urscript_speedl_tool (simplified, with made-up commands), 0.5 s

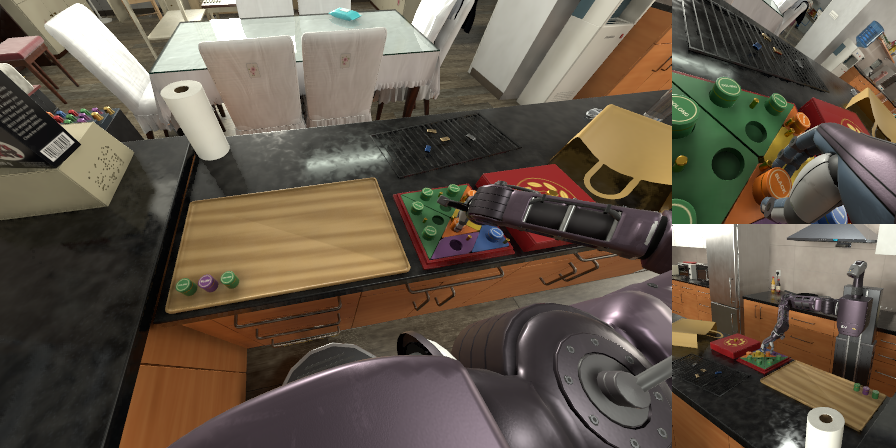R 328 499 346, 0 100 -1, 57 0 82, 26, tips 13 18 104, 21 56 105, 6 56 105, -8 36 47, -18 35 43. Base. Head -19 56. Camera 546, 0 83 56, 100 0 0

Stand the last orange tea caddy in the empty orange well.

speedl(in_tool([0.000, 0.001, 0.003, 0.00, 0.00, 0.00]), a=5)
rq_move(157)
set_thumb([-0.002, -0.032, 0.006])
set_index([0.002, 0.020, 0.004])
set_middle([0.001, 0.018, 0.004])
set_ring([0.000, 0.000, 0.000])
set_little([0.000, 0.000, 0.000])
set_base([0.000, 0.000, 0.000])
set_head([0.00, 0.00])
